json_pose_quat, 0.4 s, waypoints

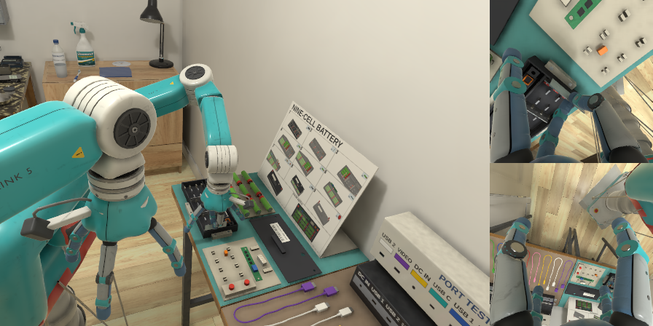R 345 -238 329, 0 0 -100, 0 100 0, 126, tips 0 -73 123, 72 0 123, 0 72 123, -72 0 123. L 427 153 56, -2 2 -100, 45 -89 -3, 0, tips 0 5 123, 82 0 119, 0 -6 122, -77 0 122. Base. Camera 484 -544 699, 1 85 -53, 99 6 11
{"right": {"position": [0.345, -0.238, 0.329], "rotation": [0.001, 0.000, -1.000, 0.000], "gripper": 0.126, "thumb": [0.000, -0.073, 0.123], "index": [0.072, 0.000, 0.123], "middle": [0.000, 0.072, 0.123], "ring": [-0.072, 0.000, 0.123]}, "left": {"position": [0.427, 0.153, 0.056], "rotation": [0.014, -0.973, -0.232, 0.005], "gripper": 0.000, "thumb": [0.000, 0.005, 0.123], "index": [0.082, 0.000, 0.119], "middle": [0.000, -0.006, 0.122], "ring": [-0.077, 0.000, 0.122]}, "base": [0.000, 0.000, 0.000]}

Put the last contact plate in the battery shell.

{"right": {"rotation": [0.000, 0.000, -1.000, 0.000]}, "left": {"position": [0.359, 0.294, 0.057], "rotation": [0.065, -0.970, -0.232, 0.017], "thumb": [0.000, -0.004, 0.118], "middle": [0.000, 0.006, 0.115]}}
